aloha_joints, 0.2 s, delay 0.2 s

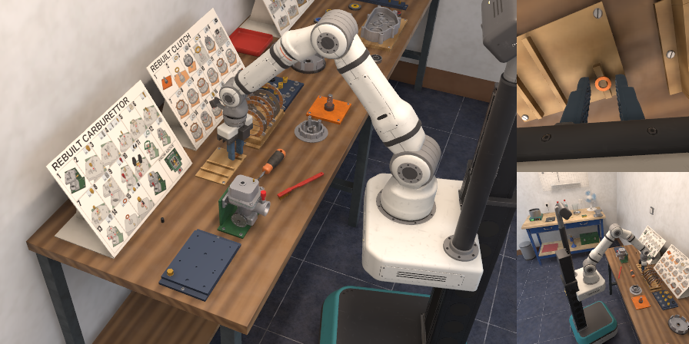R joints 16 34 104 0 42 15, 570 -149 876, 1 0 -100, -52 -86 0, 27. Torso joints 464. Base. Camera 287 1340 2119, 11 -75 -66, -99 -14 0
[0.285, 0.586, 1.815, 0.002, 0.735, 0.255, 0.25, 0.464, 0.000, 0.000, 0.000]

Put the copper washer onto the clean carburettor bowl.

[0.281, 0.584, 1.820, -0.010, 0.728, 0.267, 0.17, 0.464, 0.000, 0.000, 0.000]
